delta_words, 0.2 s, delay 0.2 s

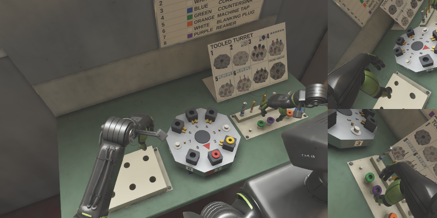R 400 852 609, 0 100 0, -77 0 63, 45, tips 15 17 124, 24 77 125, 6 77 125, -10 41 66, -22 39 60. L -121 652 405, 0 100 0, -18 0 -98, 58, tips 15 -10 125, 24 -83 126, 6 -83 125, -10 -40 66, -21 -40 59. Base. Camera 929, -7 78 63, 100 10 0

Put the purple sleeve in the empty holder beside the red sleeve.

R right 10 down 30 away 6 tipaway 0 open 1t500500500i500500500m500500500l500500500 L right 0 close 1t500500500i500499500m500499500r500500500l500500499 B500500500
